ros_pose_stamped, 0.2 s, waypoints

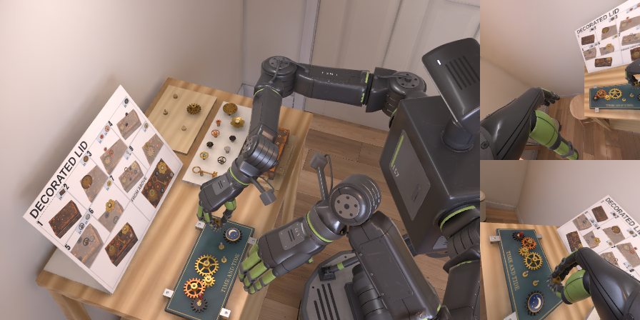R 541 -19 101, 2 3 -100, 98 18 3, 10, tips 14 30 125, 24 53 125, 6 57 125, -10 43 56, -22 42 51. L 459 228 326, 0 0 -100, -100 -8 0, 96, tips 15 12 123, 21 -106 124, 4 -106 125, -13 -107 122, -28 -104 102. Base. Camera 594 633 1148, -10 -62 -78, -99 15 1
right_pose: {position: {x: 0.5411, y: -0.0194, z: 0.1010}, orientation: {x: -0.639, y: -0.769, z: -0.020, w: 0.000}}
right_gripper: {position: 0.0099}
right_thumb: {thumb_x: 0.0135, thumb_y: 0.0302, thumb_z: 0.1246}
right_index: {index_x: 0.0242, index_y: 0.0534, index_z: 0.1252}
right_middle: {middle_x: 0.0062, middle_y: 0.0569, middle_z: 0.1250}
right_ring: {ring_x: -0.0102, ring_y: 0.0430, ring_z: 0.0562}
right_little: {little_x: -0.0218, little_y: 0.0416, little_z: 0.0513}
left_pose: {position: {x: 0.4592, y: 0.2284, z: 0.3256}, orientation: {x: 0.734, y: -0.679, z: -0.001, w: 0.000}}
left_gripper: {position: 0.0960}
left_thumb: {thumb_x: 0.0151, thumb_y: 0.0120, thumb_z: 0.1231}
left_index: {index_x: 0.0211, index_y: -0.1057, index_z: 0.1242}
left_middle: {middle_x: 0.0040, middle_y: -0.1062, middle_z: 0.1253}
left_ring: {ring_x: -0.0126, ring_y: -0.1069, ring_z: 0.1215}
left_little: {little_x: -0.0282, little_y: -0.1044, little_z: 0.1022}
base: {forward: 0.0000, left: 0.0000, turn_left: 0.000}

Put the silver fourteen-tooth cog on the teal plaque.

right_pose: {position: {x: 0.5365, y: 0.0243, z: 0.0888}, orientation: {x: -0.636, y: -0.771, z: -0.022, w: 0.001}}
right_gripper: {position: 0.0000}
right_thumb: {thumb_x: 0.0172, thumb_y: 0.0463, thumb_z: 0.1196}
right_index: {index_x: 0.0225, index_y: 0.0472, index_z: 0.1230}
right_middle: {middle_x: 0.0054, middle_y: 0.0513, middle_z: 0.1228}
right_ring: {ring_x: -0.0105, ring_y: 0.0424, ring_z: 0.0556}
right_little: {little_x: -0.0211, little_y: 0.0408, little_z: 0.0523}
left_pose: {position: {x: 0.4592, y: 0.2284, z: 0.3255}, orientation: {x: 0.734, y: -0.679, z: -0.002, w: 0.000}}
base: {forward: 0.0003, left: 0.0001, turn_left: 0.000}
